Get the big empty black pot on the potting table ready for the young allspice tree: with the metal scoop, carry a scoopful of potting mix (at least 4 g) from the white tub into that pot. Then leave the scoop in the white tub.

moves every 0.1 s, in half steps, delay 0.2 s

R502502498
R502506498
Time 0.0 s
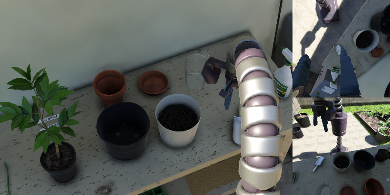C554 R565841487500600501407500538116e567740433

R502520498e498518502
R502538500e498536502
R502550500e496546501
R502550498e496544501
R502552498e498544502
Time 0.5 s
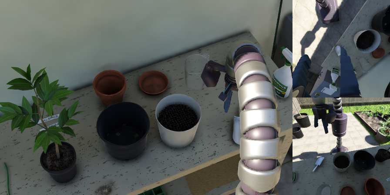C554 R565847487500600501407500538116e567744434

R502544498e498540500
R502534500e496536497
R502522500e496530497
R502510498e496514497
hold
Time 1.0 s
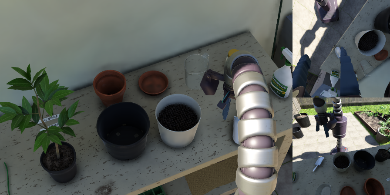C554 R565858487500600501407500538116e567756434

hold
hold
hold
R510512516500498500500
R517524535500496498495
R526540560503494496500
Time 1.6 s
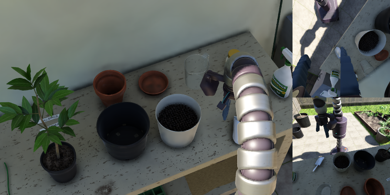C554 R565858487500600501407500538116e567757433

R533552576505492495489
R540564585505490493500
R538564586507490493490
R536566586509490493500
R536574584509490493488
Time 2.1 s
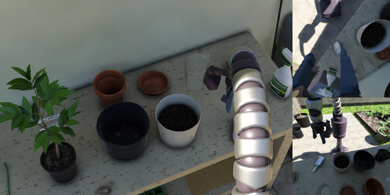C554 R572869503504600501405504532102e569770449

R533576580509490493500
R531578575511490494488
R530586569511490494500
R527590563509490493492
R526596558511490494500
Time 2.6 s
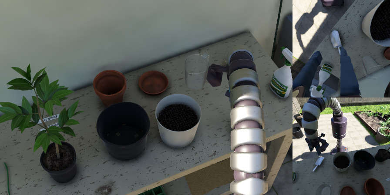C554 R581888526509599504403508524071e571793467

R523598550511490494496
R519598539511490494500
R513596532511492494500
R511570524509494495500
R506546511
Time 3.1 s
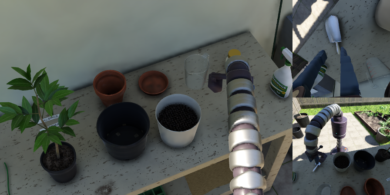C554 R587914540514599509402512515059e573821477

R505520505
R502506500
hold
hold
R502500498502500500500
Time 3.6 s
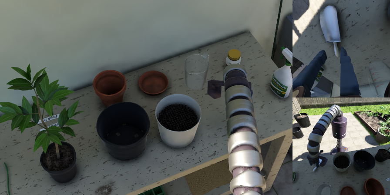C554 R588924544516598513402514513059e573830478

R504502499502500500493
R512514502
R521532505500502502483
R528552504498502502500
R526566500498502500493
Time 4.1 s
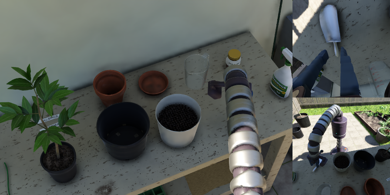C554 R589926544516598514402514513052e573830478

R519558497
R513546494
R507530491
R504518488
R501506494
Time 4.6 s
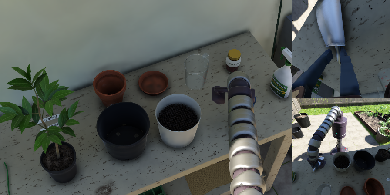C554 R595939545516598512402514515035e577847479

hold
hold
hold
R501502496
R501502496500500500465
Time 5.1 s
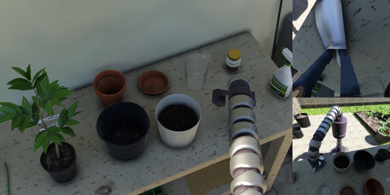C554 R595941544516598512402514515035e577846479

hold
hold
hold
hold
hold
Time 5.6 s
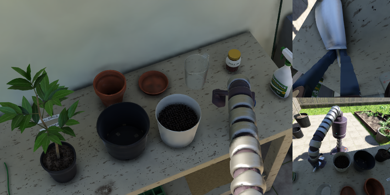C554 R595942544516598512402514515018e577846479

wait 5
R503500496
hold
hold
hold
R498482498502498500500
R494460499502494500500
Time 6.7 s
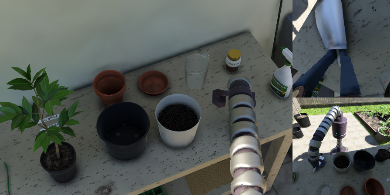C554 R595942543516598512402514515018e577845479

R484442500504488499500e483428493
R476438501508482499500e475414488
R466432495508476499500
R463426493510474497500
R459420492510472499500
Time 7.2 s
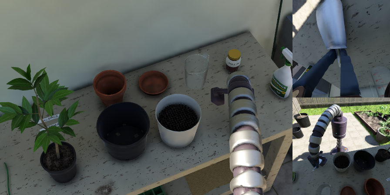C554 R591931544515597519401514506018e575829477

R455420491510472501500
R453422489510472501500
R449426489510472501500
R455434489508474503500
R465452491506480503500
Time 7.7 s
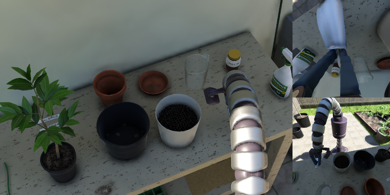C554 R579911541510593534403516483018e570804466

R479472495504488503500
hold
hold
hold
R501496496500498500500
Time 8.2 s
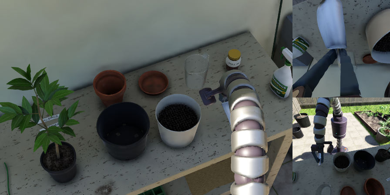C554 R571899539502591541406516469018e569794460

R495482493502494500500
R485464490504488503500
R466440485508480503500
R444426480509472505500
R427428477509468505500
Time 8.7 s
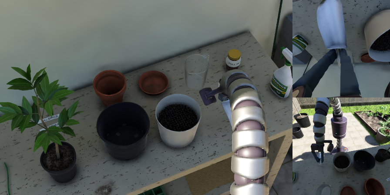C554 R569895539500590543408516465018e570790458

R414438479509468507500
R406448480511466510500
R400454475510464512500
R403462474510464512500
R404466476510464514500
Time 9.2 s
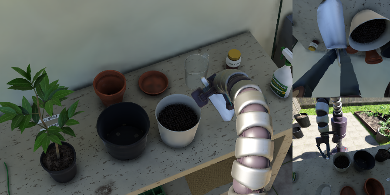C554 R549877533482585550420517442018e570778446

R407470474510464514500
R409474475510464516500
R413478473508464515500
R419482474508464515500
R419484472508464515500
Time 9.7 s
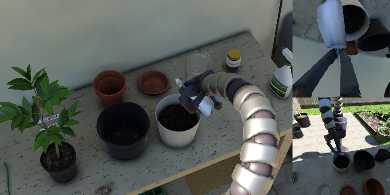C554 R522868526458577548441517421018e574778441

R425484477508466515500
R429490476506466517500
R432496478504466517500e470534526
R436504479504466515500e462526537
R442512481502468514500e457532542
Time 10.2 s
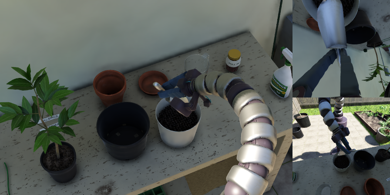C554 R501864519434567533468515406018e573788443

R458526480502468516500e465550543
R481538481502470514500e474562543
R496538483500478512500e485556534
R504528488499486508500e493536521
R505514491499494504500
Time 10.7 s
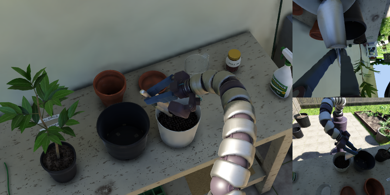C554 R488869514418557511497514401018e565800454

hold
hold
hold
R510514501499500506500
R518530503498498512500
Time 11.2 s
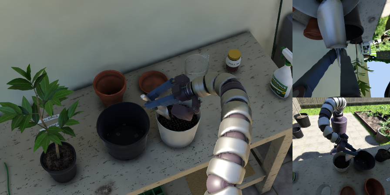C554 R488872512416554506502514401018e564805456

R525546506495498520500e516572527
R531556509495500521500e522582529
R537554507495500520500e521584523
R539548508
R535538507501502494500
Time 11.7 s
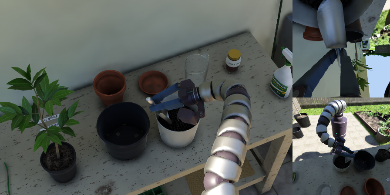C554 R493881514410543503502511401018e568819461

R531530507503502480500
R528526504504502472500
R524524503505502468500
R518522503507502469500
R514522502507502469500
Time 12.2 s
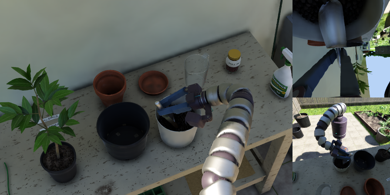C554 R501890516413548504502512401018e569824462

R510522499507500467500
R506520499507500467500
R502520498505502468500
R500518498507502469500
R498518498507500467500
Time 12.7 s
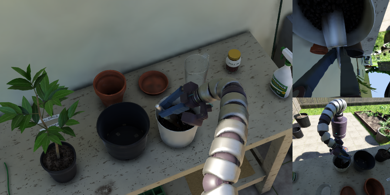C554 R503895516428569508505516401018e563812459

R497516495507500469500
R494512497507500465500
R494510497507500463500
R488508496510500461500
R488500498512500461500
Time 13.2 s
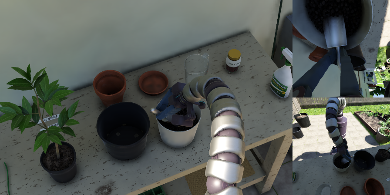C554 R500899515450586513509520402018e553801457

R487494494510500461500
R484490496510500461500
R480488495509498463500
R477488495509498465500
R479494493509498467500
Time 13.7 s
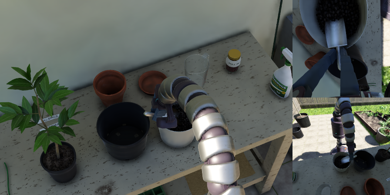C554 R496899514484597521516523404017e530791453

R481500493509498469500
R486502496507498479500
R492502497506498487500
hold
R498498498500498500500
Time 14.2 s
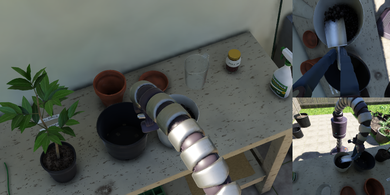C554 R492897513514595528523524406017e507795447

hold
hold
hold
hold
hold
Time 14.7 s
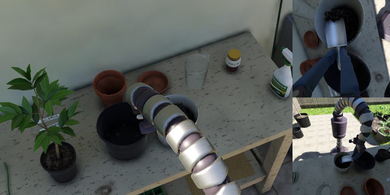C554 R492897513516594529524524406017e506795446

hold
hold
R497496495
R493486493500496500500
R490472488501494496500
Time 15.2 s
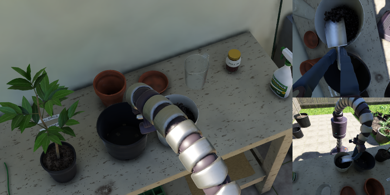C554 R492897513516594529524524406017e506795446

R487468480504488488500
R490474472505484479500
R484486459503476476500
R475496448503470482500
R456500439501466490500
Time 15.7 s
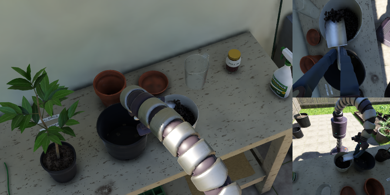C554 R489891510521592533534525409017e501792440

R440498437499466494500
R435500436497464495500
R436502438498464498500
R446498442498464500500
R453494447498464502500
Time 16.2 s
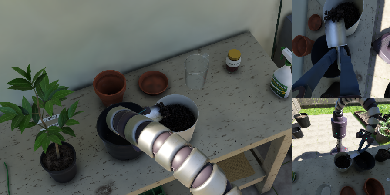C554 R476891494518589541564522426017e492788423

R459496450497464504500e506474473
R456494453497464506500
R456490455493466507500
R453482463490470513500
R461478474485480522500
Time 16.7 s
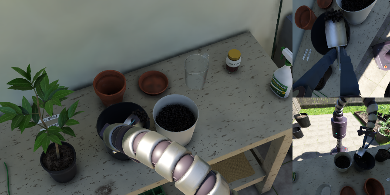C554 R462890479500589545585523453017e492781411

R474470486482488530500
R484464496479492533500
R490464499477494533500
R495468503477494531500
R499470508479496531500
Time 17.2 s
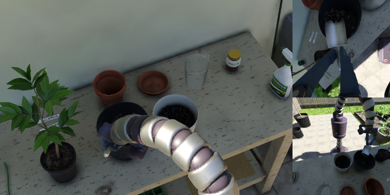C554 R453883472474592531586536465017e508774419

R504470511479496533500
R506472511479496531500
R508474513481498532500
R510480514481498532500e557548528
R514484518479498531500
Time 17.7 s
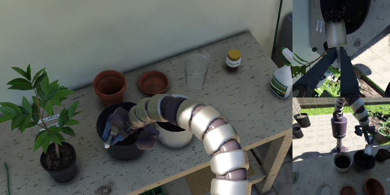C554 R452875474447585509575552459017e535781434

R513488520479496531500e530546529
R513488522482498530500e516542529
R517490525482498530500e512544532
R517496521481498532500e507556535
R519496523479498531500e505558535
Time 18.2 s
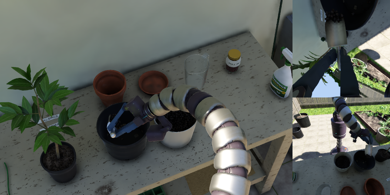C554 R455871478425566492560562450017e547794442

R519500521479498531500e502564543
R521504521479498531500e501572547
R521508521479498533500e507580548
R521510521479500533500e513582552
R525514522479500531500e517584549
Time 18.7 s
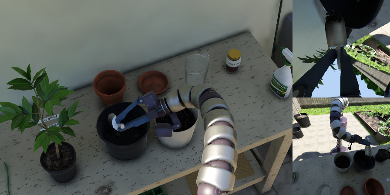C554 R460870484410539481543566439017e550811452

R527514522479502531500e514592542
R521514519484502528500e512584528
R515510510489502519500e502560516
R510506503495500509500e497534508
Re495510503
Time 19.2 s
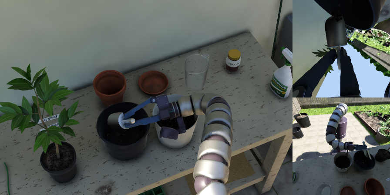C554 R466873490403509475524563427017e554834464

R500502498500500502500
hold
R502502498
hold
hold
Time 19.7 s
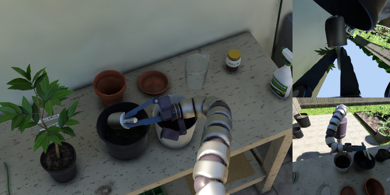C554 R467874491403504475521563425017e554839465

hold
hold
hold
hold
hold
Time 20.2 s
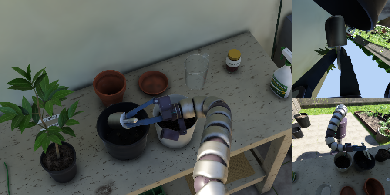C554 R467874491403504475522563425017e554839465

hold
hold
hold
R497498495503500494500
R491496491506502487500
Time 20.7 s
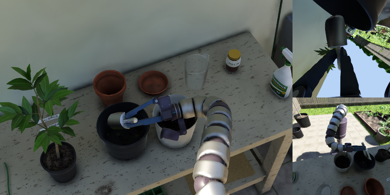C554 R467874491403504475522563425017e554839465

R484494484511502479500
R481490481516500472500
R479492481519500466500
R481494481519500464500
R483496479519500464500
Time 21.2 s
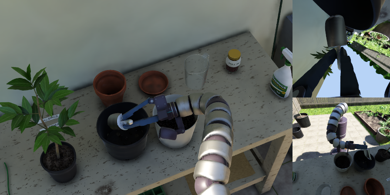C554 R463873488405519477530564429017e553826461

R484498482519502464500
R486500482517502464500
R488502484515502466500
R488506486515502466500
R488508486515502466500
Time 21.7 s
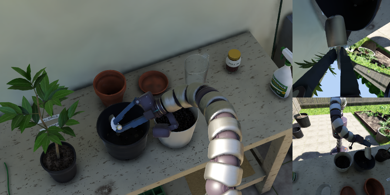C554 R457872484416552485550562440017e549800453

R490508486515502464500
R494512489515502464500
R494512489515502466500
R494514489513500466500
R496514489513500466500
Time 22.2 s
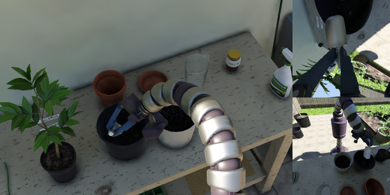C554 R454874481438578496567551446017e533782444

R499516492513502466500
R505516495513502466500
R510518497513504466500
R525518506509510467500
R545516513504516472500
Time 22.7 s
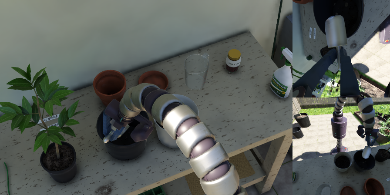C554 R453878478467594507581532450017e511776432

R562510533501524482500
R576508545499532490500
R585504555499536494500
R584502559499536496500
R583500556495532503500
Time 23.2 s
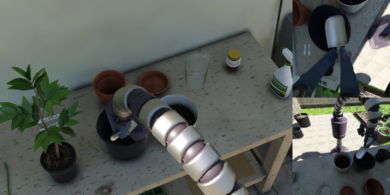C554 R465881485491599513575516436017e505779432

R576500549490526511500
R565502538485518518500
R552508530482512526500
R549520527482508530500
R554532530482506530500
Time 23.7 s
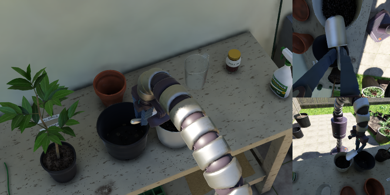C554 R486881499488599507555513417017e521781446

R558548531489502521500
R558560531494502511500
R545558525
R531542521502500502500
R523528511502500500500
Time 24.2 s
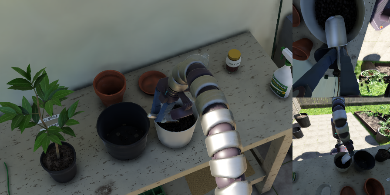C554 R500892507467594494549511413017e543794462

R517520509
hold
hold
R506506501
R506506501
